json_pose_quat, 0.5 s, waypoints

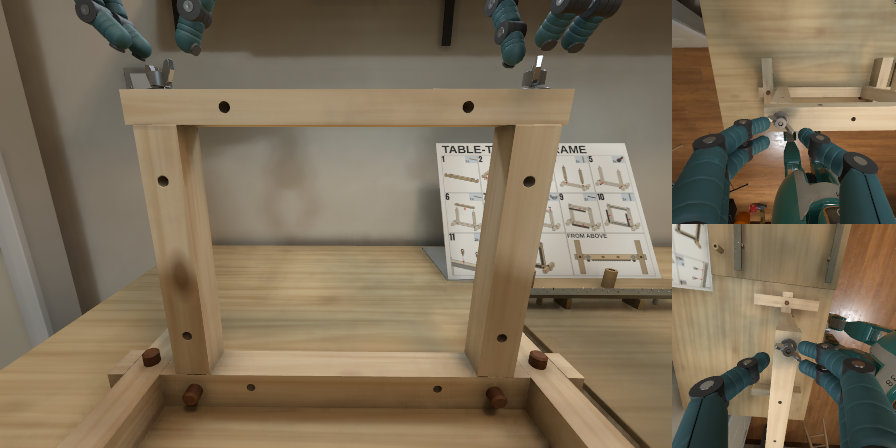R 468 -161 348, -1 0 -100, -99 -15 0, 31, tips 0 -24 145, 12 23 147, -12 24 147. L 463 140 350, 0 0 -100, -7 -100 0, 30, tips 0 24 146, 12 -23 147, -12 -23 146. Base. Head 0 15. Camera 201 0 266, 96 0 -27, 0 -100 0
{"right": {"position": [0.468, -0.161, 0.348], "rotation": [0.000, -0.760, 0.650, 0.003], "gripper": 0.031, "thumb": [0.000, -0.024, 0.145], "index": [0.012, 0.023, 0.147], "middle": [-0.012, 0.024, 0.147]}, "left": {"position": [0.463, 0.140, 0.350], "rotation": [0.002, 0.999, -0.034, -0.002], "gripper": 0.030, "thumb": [0.000, 0.024, 0.146], "index": [0.012, -0.023, 0.147], "middle": [-0.012, -0.023, 0.146]}, "base": [0.000, 0.000, 0.000], "head": [0.000, 0.269]}

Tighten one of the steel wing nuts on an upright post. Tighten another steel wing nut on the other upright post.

{"right": {"position": [0.468, -0.160, 0.333], "rotation": [-0.001, -0.940, 0.340, 0.003], "gripper": 0.030, "index": [0.012, 0.024, 0.147], "middle": [-0.012, 0.024, 0.146]}, "left": {"position": [0.466, 0.140, 0.333], "rotation": [0.002, 0.949, 0.315, -0.001], "thumb": [0.000, 0.025, 0.146], "index": [0.012, -0.024, 0.147], "middle": [-0.012, -0.022, 0.146]}, "head": [-0.002, 0.269]}
